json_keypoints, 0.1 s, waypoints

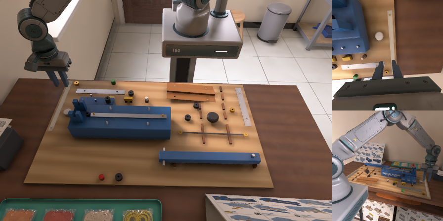R 407 -489 95, -1 1 -100, -1 -100 -1, 24. Base. Camera 978 -125 646, -63 2 -77, 0 100 3
{"arm": {"points": [407.7, -489.8, 214.5, 407.2, -467.0, 94.7, 406.6, -510.9, 94.4]}, "base": [0.0, 0.0, 0.000]}

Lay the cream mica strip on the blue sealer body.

{"arm": {"points": [407.2, -506.4, 191.6, 407.2, -484.5, 71.6, 407.2, -528.3, 71.6]}, "base": [0.0, 0.0, 0.001]}
